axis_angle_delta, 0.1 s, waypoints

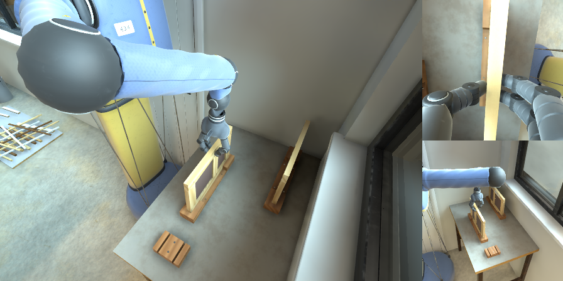R 563 -41 239, -5 -1 -100, -99 -15 5, 14, tips 0 -19 175, 15 18 177, -15 18 177. Base. Camera 922 -527 929, -42 55 -72, 79 62 2

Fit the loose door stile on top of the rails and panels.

gripper: 0.0; thumb: 0.0 -0.1 0.0; index: 0.0 0.1 0.0; middle: 0.0 0.1 0.0
base: 0.0 0.0 0.0
